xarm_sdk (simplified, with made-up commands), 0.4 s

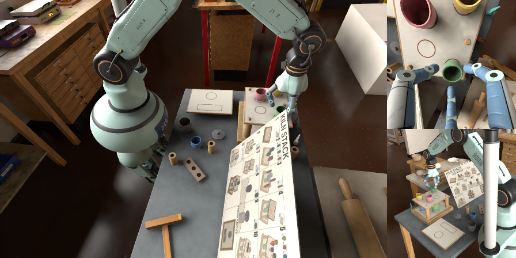R 569 13 183, -1 0 -100, 93 -35 -1, 55, tips 0 -36 147, 31 18 147, -31 18 147. Base. Camera 386 -554 705, -18 62 -76, 98 18 -9
arm.set_servo_cartesian([568.7, 13.1, 183.1, -179.7, 0.1, 69.2])
arm.set_gripper_position(330)
arm.move_thumb(0.0, -35.9, 146.7)
arm.move_index(30.7, 17.5, 146.7)
arm.move_middle(-30.9, 17.6, 146.6)
base.move(0.0, 0.0, 0.0)

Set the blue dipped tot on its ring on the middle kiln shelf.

arm.set_servo_cartesian([495.6, 23.3, 196.2, -179.8, 0.1, 69.3])
arm.set_gripper_position(368)
arm.move_thumb(0.0, -38.9, 146.7)
arm.move_index(34.1, 19.2, 146.2)
arm.move_middle(-33.8, 19.1, 146.6)
base.move(-0.2, 0.0, 0.0)
